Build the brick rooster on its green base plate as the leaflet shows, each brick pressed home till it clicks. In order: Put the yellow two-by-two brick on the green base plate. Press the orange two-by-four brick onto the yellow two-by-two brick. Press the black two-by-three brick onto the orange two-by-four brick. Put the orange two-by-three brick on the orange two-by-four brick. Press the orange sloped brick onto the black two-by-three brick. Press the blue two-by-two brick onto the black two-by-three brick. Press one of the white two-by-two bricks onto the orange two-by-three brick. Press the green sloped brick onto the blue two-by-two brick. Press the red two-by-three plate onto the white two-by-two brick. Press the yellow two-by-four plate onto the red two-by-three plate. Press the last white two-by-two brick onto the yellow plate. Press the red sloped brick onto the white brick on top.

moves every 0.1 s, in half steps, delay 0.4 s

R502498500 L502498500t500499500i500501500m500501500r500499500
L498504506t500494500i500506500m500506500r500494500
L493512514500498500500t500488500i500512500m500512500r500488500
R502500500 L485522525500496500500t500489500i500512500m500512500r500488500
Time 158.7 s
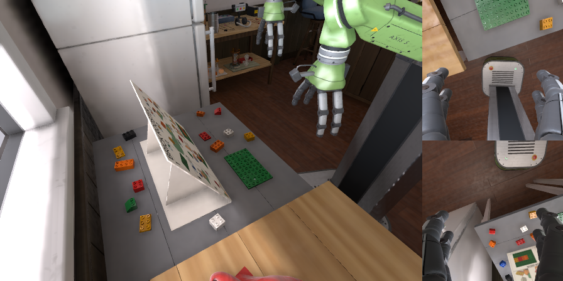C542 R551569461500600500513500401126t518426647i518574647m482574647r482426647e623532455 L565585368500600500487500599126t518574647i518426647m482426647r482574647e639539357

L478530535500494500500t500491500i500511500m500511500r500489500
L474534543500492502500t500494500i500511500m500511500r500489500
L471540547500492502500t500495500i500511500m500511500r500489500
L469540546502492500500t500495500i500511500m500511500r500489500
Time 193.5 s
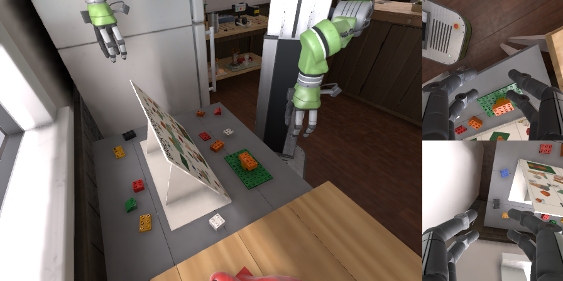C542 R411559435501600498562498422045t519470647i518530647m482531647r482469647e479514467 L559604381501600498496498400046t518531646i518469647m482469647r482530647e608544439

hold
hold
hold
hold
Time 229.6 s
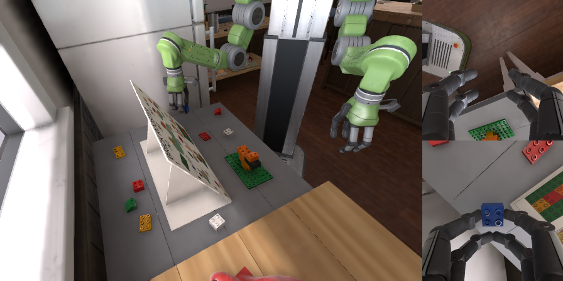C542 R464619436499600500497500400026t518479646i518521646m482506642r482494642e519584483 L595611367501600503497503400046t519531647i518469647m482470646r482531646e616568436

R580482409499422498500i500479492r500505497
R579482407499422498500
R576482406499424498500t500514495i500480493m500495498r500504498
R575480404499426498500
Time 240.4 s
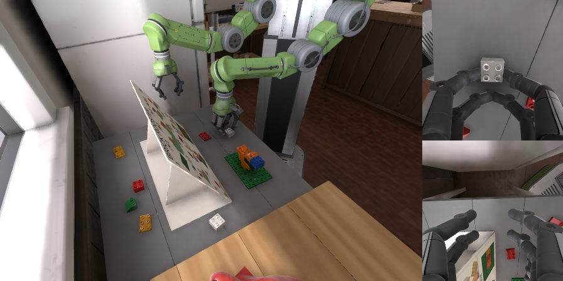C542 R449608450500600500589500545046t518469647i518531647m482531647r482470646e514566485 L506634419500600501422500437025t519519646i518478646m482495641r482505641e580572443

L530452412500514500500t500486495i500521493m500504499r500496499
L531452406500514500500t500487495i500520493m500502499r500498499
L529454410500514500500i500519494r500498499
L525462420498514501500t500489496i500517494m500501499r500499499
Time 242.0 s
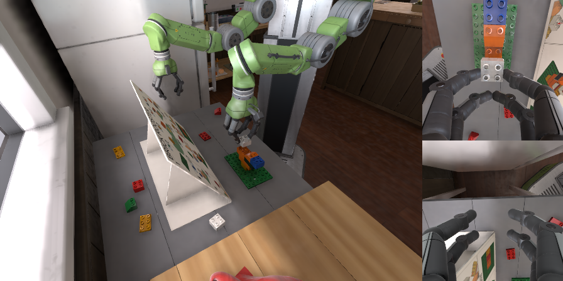C542 R449608450500600500589500545046t518469647i518531647m482531647r482470646e515566485 L518613382499600501411500455026t519520647i518477647m482493642r482507642e580562426

L501518502
L503514501
L503512501i500515495
hold
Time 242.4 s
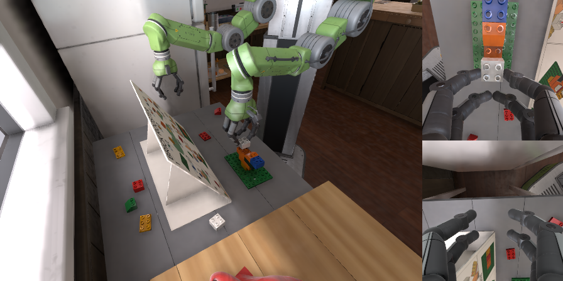C542 R449608450500600500589500545046t518469647i518531647m482531647r482470646e515566485 L517617382501600501411501454026t519520647i518478647m482493642r482508643e580563426

Lm500499500r500501500
hold
hold
L504506500503500501500i500516495m500501500r500499500
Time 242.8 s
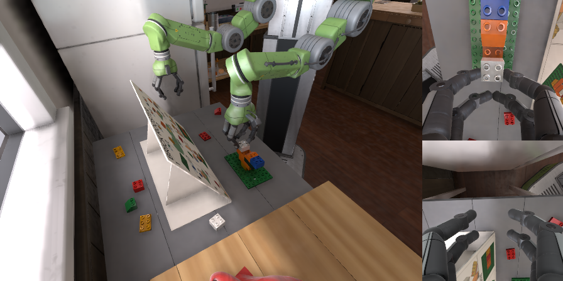C542 R449608450500600500589500545046t518469647i518531647m482531647r482470646e515566485 L517619382500600500411500454026t519520647i518478647m482493642r482507642e580563426

L507512501504500503500t500489496i500518494m500502499r500497499
L509514500t500488496m500503499
L509518500
Lt500487496i500519494m500503499r500497499
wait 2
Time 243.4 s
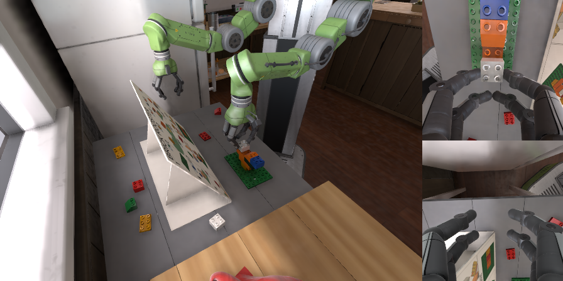C542 R449608450500600500589500545046t518469647i518531647m482531647r482470646e514566485 L517620382499600501411500454026t519520647i518478646m482493642r482507642e580564426

L505508502t500493498i500510497m500501499r500499499
L503504501t501500500i500501500m500500499r500501500
L503502501t500501500i500499500m500499500
Lt500502500i500499500m500498500r500502500
L503498501t500502500i500499500m500497501r500503500
Lt500503500i500498500m500497501
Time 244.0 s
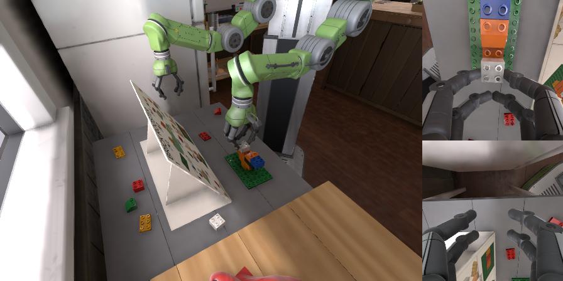C542 R449608450500600500589500545046t518469647i518531647m482531647r482470646e514566485 L517620382499600501411500454027t519520647i518478646m482493642r482507642e580564426

L504486503t500508500i500491500m500486503r500515503
L504476503i500491500m500482504r500518504
L505464502501494502500i500494500m500483503r500517503
L512458501500484500500i500499500m500489502r500511502
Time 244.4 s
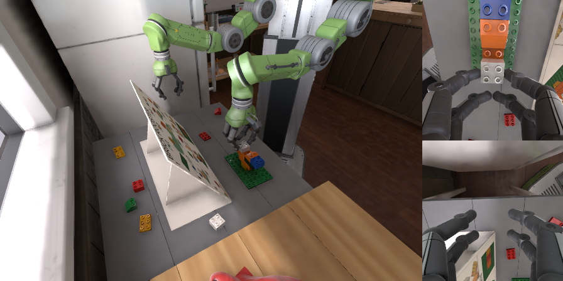C542 R449608450500600500589500545046t518469647i518531647m482531647r482470646e514566485 L517620382499600502411500454032t519523647i518475646m482490642r482510642e580564426

L529468499500460500500i500502500
R506500499 L547484499501434497500
R521500489 L557492498501418497500i500501500m500498500
R539502476 L562496498501412497500r500501500
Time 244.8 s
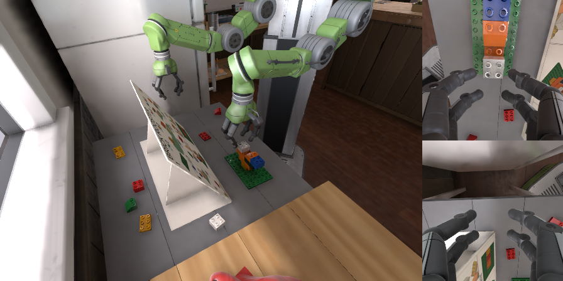C542 R449608450500600500589500545046t518469647i518531647m482531647r482470646e515566485 L518614382499600502414500449047t519530647i518468647m482473646r482528646e581563426

R561502461 L564500499501410497500
R577504448 L562504498501408497500
R589506440 L562506498501408497500
R594508438 L562506498501410497500
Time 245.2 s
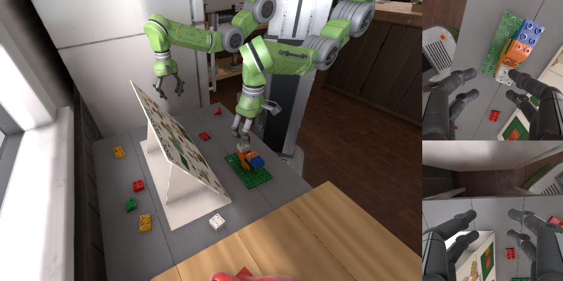C542 R451608448500600500589500545046t518469647i518531647m482531647r482470646e517566485 L528611382499600501447500415045t519530647i518469647m482470647r482530647e588567428

R595508435 L562506498501410497500
R598506436 L560506499501408497500
R601506438 L560508499499408498500
R602506445 L562508498499410498500
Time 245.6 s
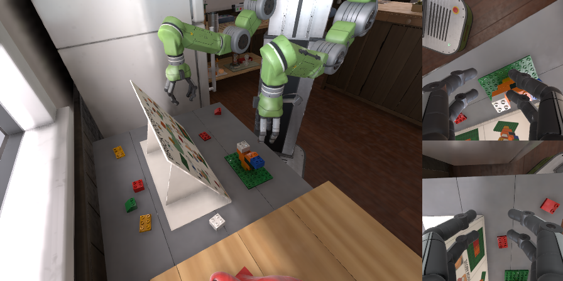C542 R468610436499600501589500545046t518469647i518531647m482531647r482470646e524569487 L541612381499600501513501401045t519530647i518469647m482469646r482531647e596572432

R607506454 L562506498502410499500
R611504463e513502504 L560506499502410499500
R615504479e513500512 L561508501501410497500
R615506492 L560506499499410498500
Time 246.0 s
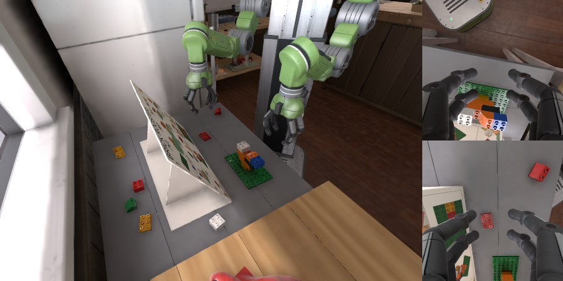C542 R492612421499600501589501545046t518469647i518531647m482531647r482470646e527571486 L556614381499600500579501438045t519530647i518469647m482469646r482531647e604577435

R598508500 L551510499499422498500
R581510502 L542510499500438500500
R558512500 L531510500502454499500
R538510501 L521508501501468497500
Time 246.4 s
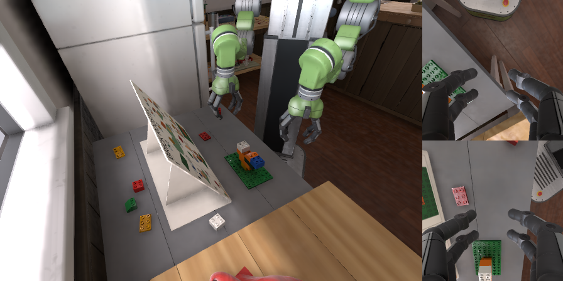C542 R516613416499600500589501545046t518469647i518531647m482531647r482470646e530572488 L569615380499600500600501502045t519530647i518469647m482469646r482531647e610581439

R521504501 L510504502499484498500
hold
hold
hold
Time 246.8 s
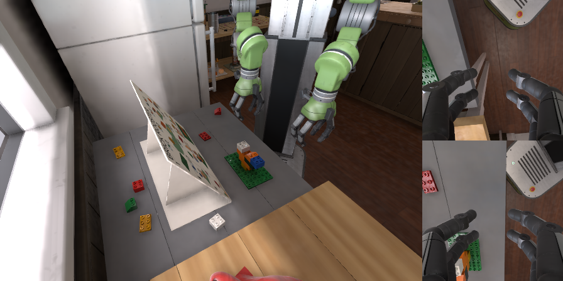C542 R529615416499600500589501545046t518469647i518531647m482531647r482470646e530575490 L575617380499600501593500536045t519530647i518469647m482469646r482531647e613583441

hold
R498500501
L499500503
R499500503
hold
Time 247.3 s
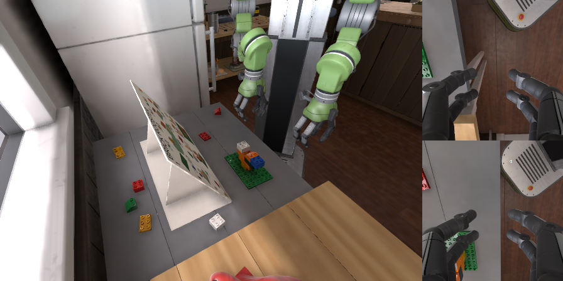C542 R530616416500600500589500545046t518469647i518531647m482531647r482470646e530575490 L576618380500600500592500540045t519530647i518469647m482469646r482531647e613583441

hold
hold
R501496502 L501496502
R501486502e500488500 L501486502e500486500
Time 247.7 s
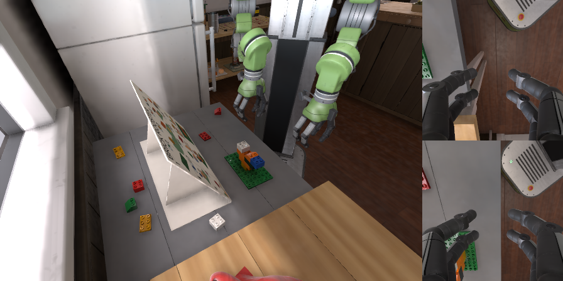C542 R530616416500600500589500545046t518469647i518531647m482531647r482470646e530575490 L576618380500600500592500540045t519530647i518469647m482469646r482531647e613583441

R501474502e500474500 L501474502e500472500
R501462502e500462500 L501460502e499460498
R499452503e499456498 L501450502e499454498
R498442501e499450498 L500442500e499444498
R500446500e499450498 L501446502e499446498
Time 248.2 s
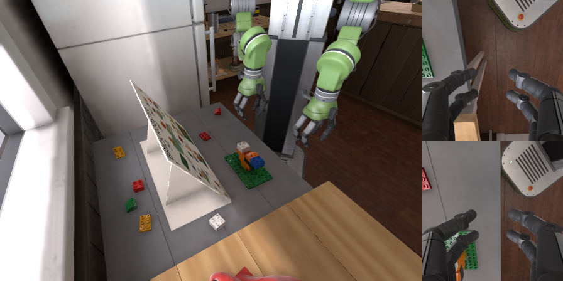C542 R530613416500600500589500545046t518469647i518531647m482531647r482470646e530572490 L576615380500600500592500540045t519530647i518469647m482469646r482531647e613580442

R501454502e500454500 L501454502e500454500
R501458502e500458500 L501458502e500460500
R501458502e500460500 L501458502e499460498
R501460502e500460500 L501458502e499460498
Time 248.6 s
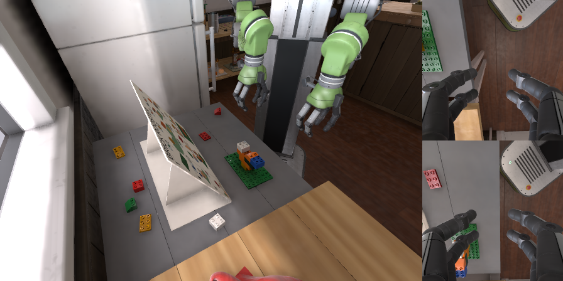C542 R530600416500600500589500545046t518469647i518531647m482531647r482470646e530562490 L576602380500600500592500540045t519530647i518469647m482469646r482531647e613569441

R501458502e500458500 L499456503e499458498
R501456502e500458500 L499456503e499458498
R501456502e500458500 L501456502e499458498
R501458502e500458500 L501458502e499458498
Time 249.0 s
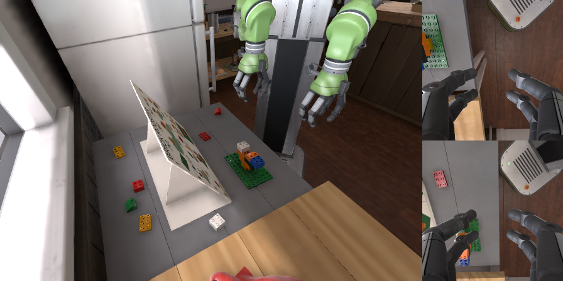C542 R530593416500600500589500545046t518469647i518531647m482531647r482470646e530553490 L576595380500600500592500540045t519530647i518469647m482469646r482531647e613560441

R501462502e500460500 L501462502e499462498
R501470502e499466503 L501470502e502470499
R501482502e499478503 L501482502e503480501
Le500494500
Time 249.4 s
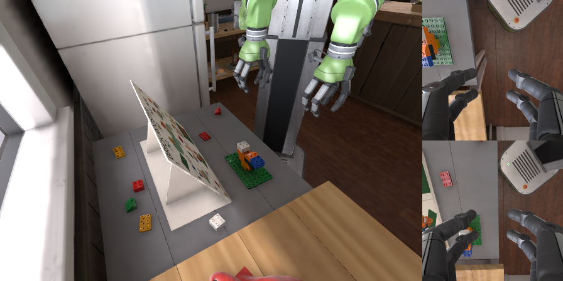C542 R530583416500600500589500545046t518469647i518531647m482531647r482470646e530543490 L576585380500600500592500540045t519530647i518469647m482469646r482531647e613551441

Re500500500 Le502500499
hold
hold
hold
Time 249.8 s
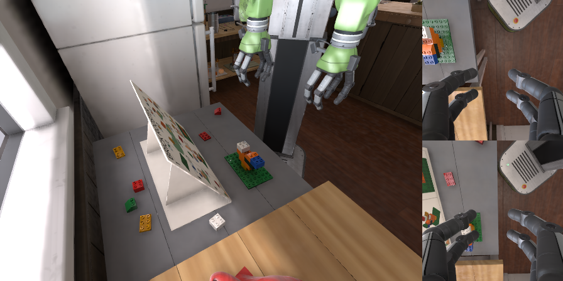C542 R530579416500600500589500545046t518469647i518531647m482531647r482470646e530538490 L576581380500600500592500540045t519530647i518469647m482469646r482531647e613546442

B500501499
B501502494
B503503487
B505505479
B507507472
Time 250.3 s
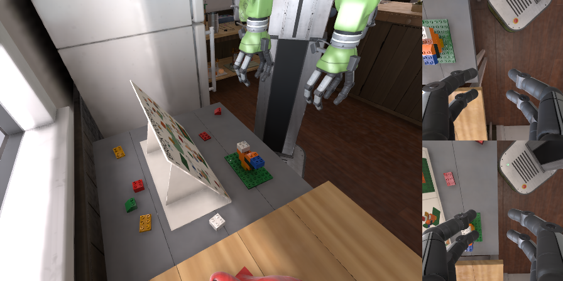C542 R530579416500600500589500545046t518469647i518531647m482531647r482470646e531538490 L576581380500600500592500540045t519530647i518469647m482469646r482531647e613546442

B509509465
B510511459
B511512453
B512513447
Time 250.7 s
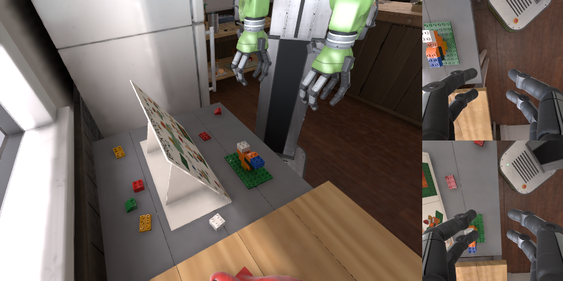C542 R527579417500600500592500540046t518469647i518531647m482531647r482470646e532538490 L570581378500600500594500534045t519530647i518469647m482469646r482531647e611546437

B514514441
B516516436
B517517432
B517518428
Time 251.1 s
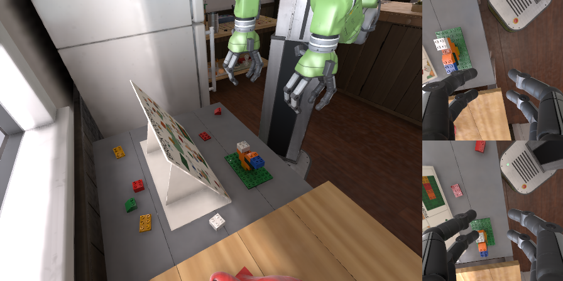C542 R519579419500600500596500527046t518469647i518531647m482531647r482470646e534538491 L557581375500600500598500521045t519530647i518469647m482469646r482531647e606546428

B518518424
B519519421
B520520419
B521520417
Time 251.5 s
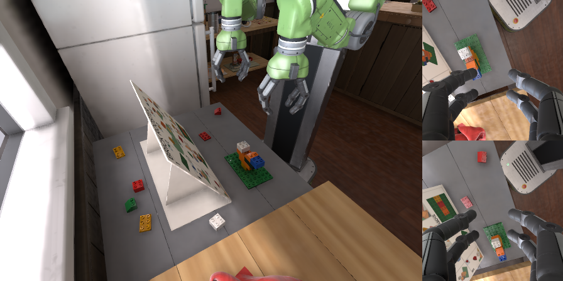C542 R509579424500600500600500507046t518469647i518531647m482531647r482470646e539538492 L537581373500600500600500501045t519530647i518469647m482469646r482531647e596546415

B521520416
B521520416
B520520416
B521520416
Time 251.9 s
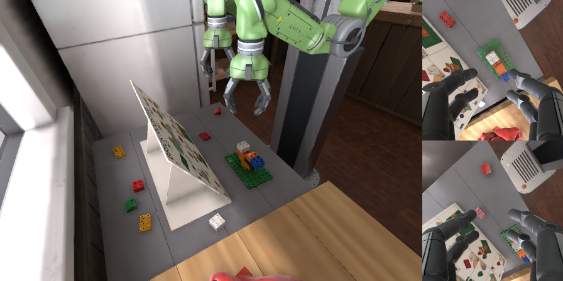C542 R499579433500600500598500482046t518469647i518531647m482531647r482470646e544538491 L514581376500600500597500476045t519530647i518469647m482469646r482531647e580546403

B520520417
B520520420
B519519423
B518518425
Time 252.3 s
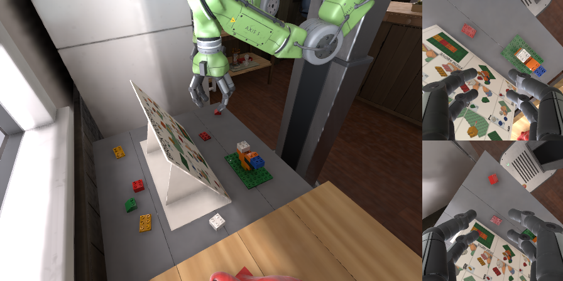C542 R491579444500600500591500458046t518469647i518531647m482531647r482470646e549538490 L491581386500600500588500452045t519530647i518469647m482469646r482531647e562546395

B517517429
B516516433
B515515439
B513514444
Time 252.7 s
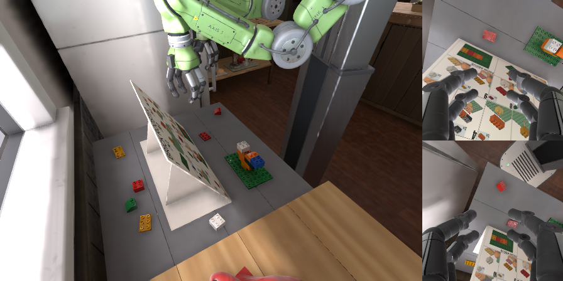C542 R486579456500600500578500438046t518469647i518531647m482531647r482470646e553538487 L472581400500600500574500433045t519530647i518469647m482469646r482531647e544546392

B512513449
B511511455
B509510461
B507508468
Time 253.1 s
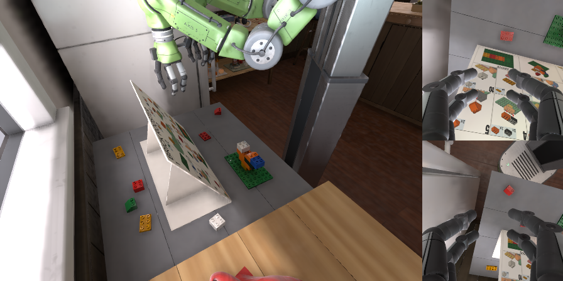C542 R484579467500600500565500424046t518469647i518531647m482531647r482470646e556538484 L460581414500600500560500420045t519530647i518469647m482469646r482531647e529546392

B506507475
B505505482
B503503489
hold
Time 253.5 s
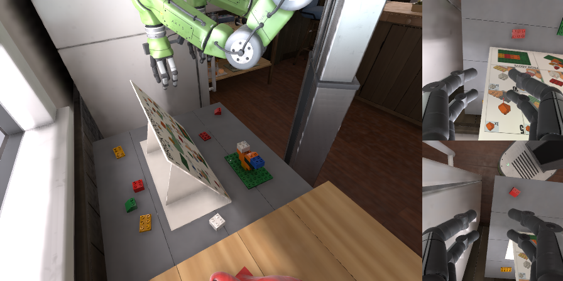C542 R484579474500600500555500417046t518469647i518531647m482531647r482470646e557538482 L454581424500600500550500414045t519530647i518469647m482469646r482531647e519546394

hold
L502496499
L493482488
L483464472
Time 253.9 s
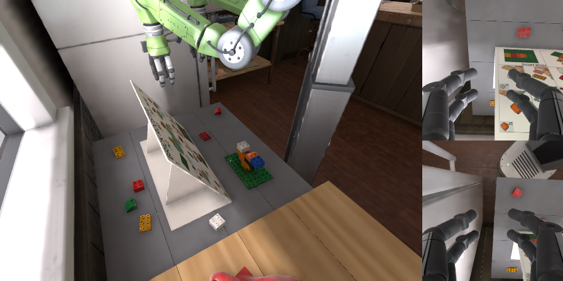C542 R484579476500600500552500415046t518469647i518531647m482531647r482470646e558538482 L452581427500600500547500412045t519530647i518469647m482469646r482531647e516546395

L473446453500502500500
L464436437
L458434422500502500500
L456438410498502501500
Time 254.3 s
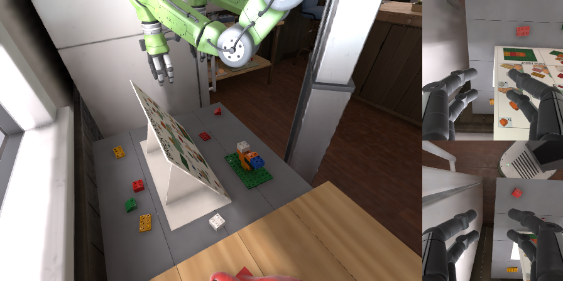C542 R484579476500600500552500415046t518469647i518531647m482531647r482470646e558538482 L450578424500600500547500412045t519530647i518469647m482469646r482531647e515543395

L452452401
L450474397
L451500393499498503500
L453522392499496503500
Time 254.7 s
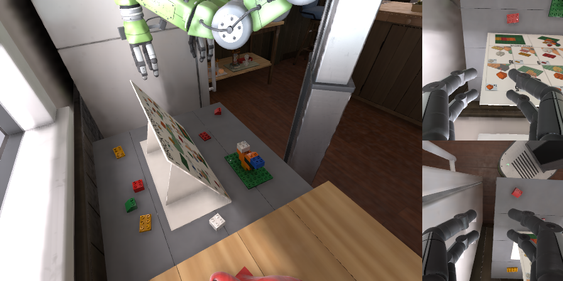C542 R484579476500600500552500415046t518469647i518531647m482531647r482470646e558538482 L441564408501600500546500411045t519530647i518469647m482469646r482531647e511529392

L460542395498494501500
L467558401498494501500
L476572406499494503500
L482580412
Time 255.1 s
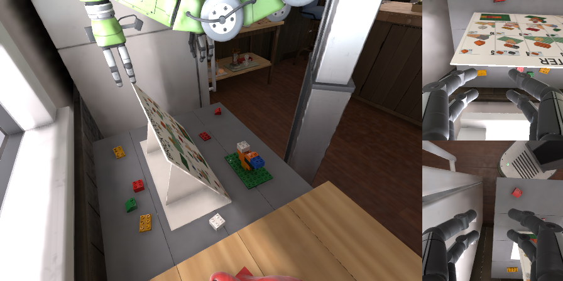C542 R484579476500600500552500415046t518469647i518531647m482531647r482470646e558538482 L430564385500600501547500412045t519530647i518469647m482469646r482531647e502527387

L490588420
L496592426
L502596428
L505598431
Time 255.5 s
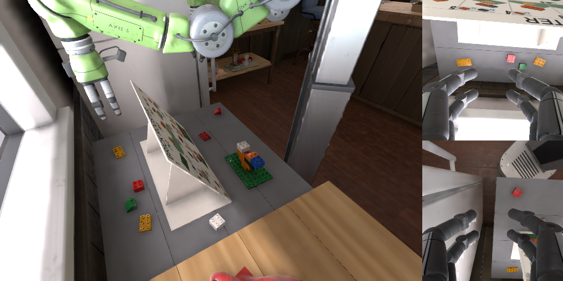C542 R484579476500600500552500415046t518469647i518531647m482531647r482470646e558538482 L424579364501600501550500413045t519530647i518469647m482469646r482531647e497535380

L510596438
L512588444497502503500
L510578449
L510570455499502503500
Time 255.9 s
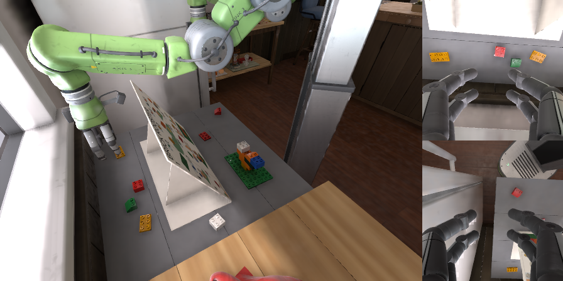C542 R484579476500600500552500415046t518469647i518531647m482531647r482470646e558538482 L424602347501600501550500413045t519530647i518469647m482469646r482531647e496540374

L507554465
L507540474498502501500
L505528481
L504518488
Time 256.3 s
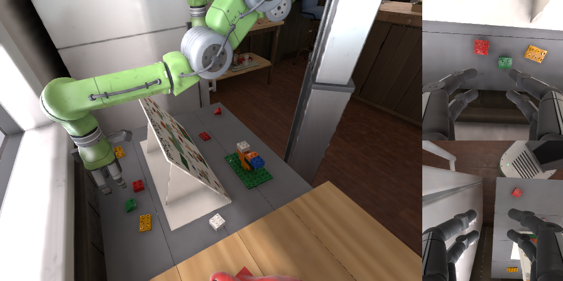C542 R484579476500600500552500415046t518469647i518531647m482531647r482470646e558538482 L426617337501600501549501413045t519530647i518469647m482469646r482531647e494541369

L502506495
hold
hold
L501498502
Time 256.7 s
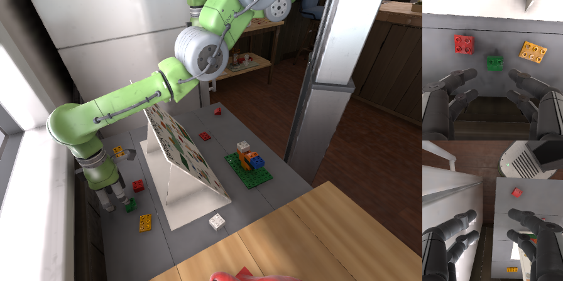C542 R484579476500600500552500415046t518469647i518531647m482531647r482470646e558538482 L427625331501600500548500412045t519530647i518469647m482469646r482531647e492540366

L501502502
L501514502
L501528502
L501538502
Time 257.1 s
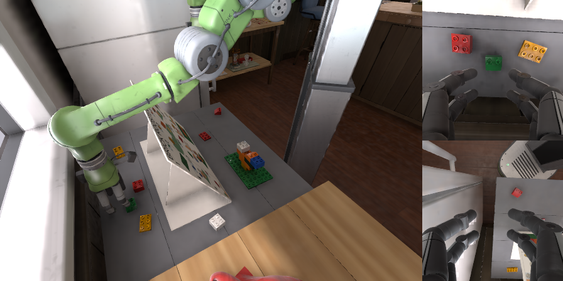C542 R484579476500600500552500415046t518469647i518531647m482531647r482470646e558538482 L427625331500600500548500412045t519530647i518469647m482469646r482531647e492540366

L503538501499500503500t500497500i500503500m500503500r500497500
L503530501t500491500i500508500m500508500r500492500
L503520501t500488500i500512500m500512500r500488500
L501508502t500498500i500502500m500502500r500498500
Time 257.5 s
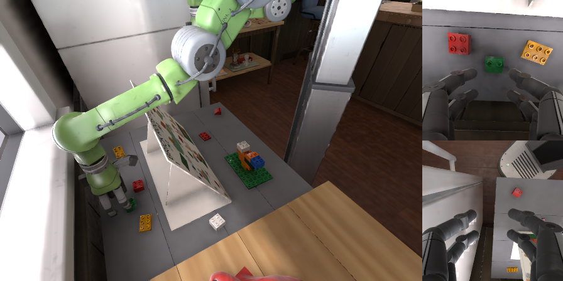C542 R484579476500600500552500415046t518469647i518531647m482531647r482470646e558538482 L427632332500600500548500412045t519530647i518469647m482469646r482531647e490539365

L503502501t500491497i500513496m500513496r500487496
Lt500481492i500528489m500526489r500474489
Lt500470486i500540479m500539479r500461479
Lt500471485i500540478
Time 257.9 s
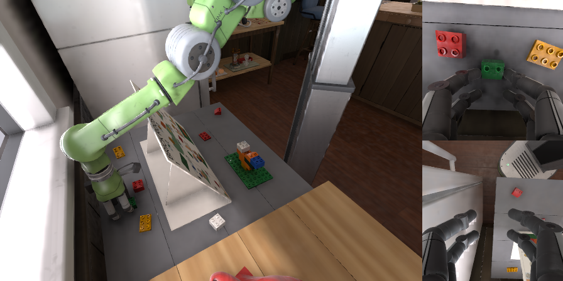C542 R484579476500600500552500415046t518469647i518531647m482531647r482470646e558538482 L427636332500600500548500412031t519523647i518476647m482477646r482523647e488538364

Lt499470486i500540479m500521488r500478488
Lt499473488i500537482m500518491r500482491
L503496501t500475489i500535483m500517492r500483492
L503486501t500477490i500534484m500515492r500485492
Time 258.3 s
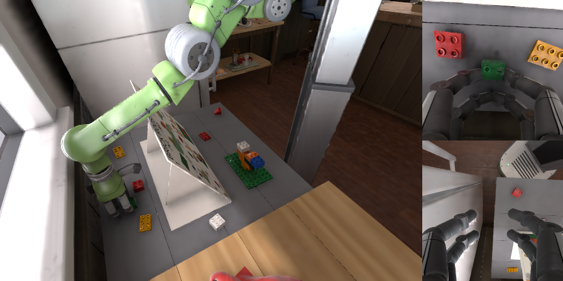C542 R484579476500600500552500415046t518469647i518531647m482531647r482470646e558538482 L427636331500600500548500412025t519520646i518479646m482495640r482505640e488538364

L501474502t500479491i500532486m500513493r500487493
L501462508t500480493i500529488m500511495r500489495
L501452514t500481493i500528489m500510496r500490496
L500448522t500482493i500527489m500509496r500491496
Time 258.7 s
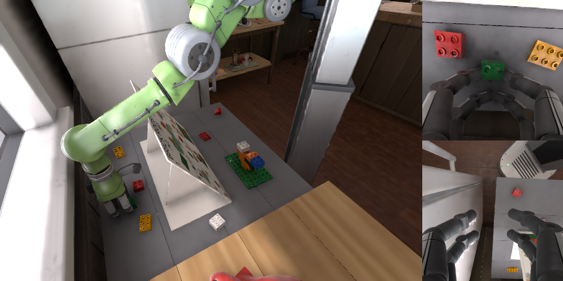C542 R484579476500600500552500415046t518469647i518531647m482531647r482470646e558538482 L427634331499600500548500412025t519520646i518478646m482495641r482505641e488539365

L497444529t500483494i500525491m500507497r500493497
L496442538t500485494i500522492m500505497r500495497
L495440543t500486495i500521493m500503498r500497498
L494438550t500487495i500519493m500502499r500498499
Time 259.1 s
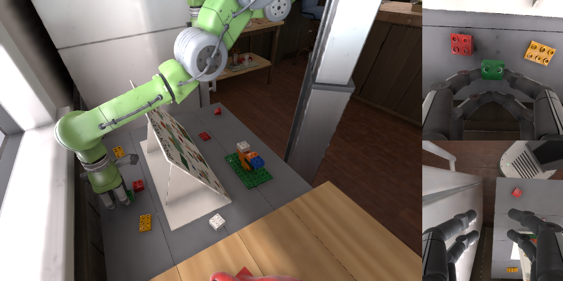C542 R484579476500600500552500415046t518469647i518531647m482531647r482470646e558538482 L426626334499600500548500412026t518520647i518478646m482494642r482505642e493541368

L492432557i500519494
L495428562502498499500
L494424567r500498499
L492422572
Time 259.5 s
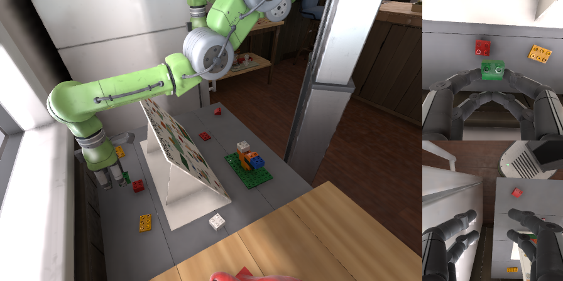C542 R484579476500600500552500415046t518469647i518531647m482531647r482470646e558538482 L425611345499600499548500412026t518520647i518478646m482493642r482506642e496542373

L492422576
L495418584
L498414591
L498410593501498497500
